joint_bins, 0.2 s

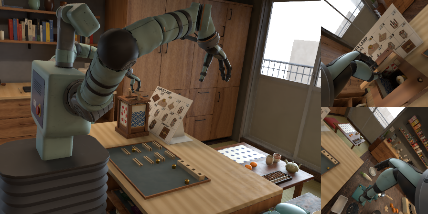R joints 36 129 -9 104 145 -81 41, 380 -407 526, 0 0 -100, 100 0 0, 81, tips 13 -10 103, 18 89 104, 3 89 105. L joints 94 88 -100 87 106 -50 37, 554 454 278, -3 1 -100, -100 -5 3, 10, tips 13 -29 105, 19 -51 105, 4 -51 105. Torso joints 305. Base. Camera -251 -1069 664, 53 80 -27, 84 -53 8

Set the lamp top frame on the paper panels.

128 128 128 128 128 128 128 255 128 128 128 128 128 128 128 128 128 125 127 128 128 125 132 129 0 128 128 128 128 128 128 128 128 128 128 128 128 128
